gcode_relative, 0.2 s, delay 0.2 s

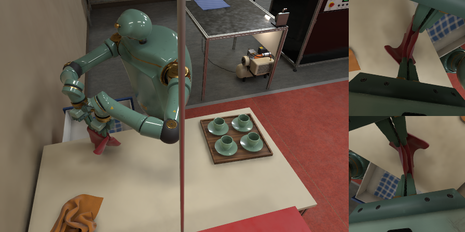R 490 59 950, -5 16 -99, 96 28 -1, 3. L 470 146 949, 6 -21 -97, -95 -30 1, 3. Base. Camera 727 931 1774, -47 -55 -69, -74 67 -2

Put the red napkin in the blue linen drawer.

T1 G91 G1 X0.0 Y0.0 Z0.0 A0.0 B0.0 C0.0 S0.1
T2 G91 G1 X0.0 Y0.0 Z0.0 A0.0 B0.0 C0.0 S0.0
M100 (base) 0.0 0.0 -1.6
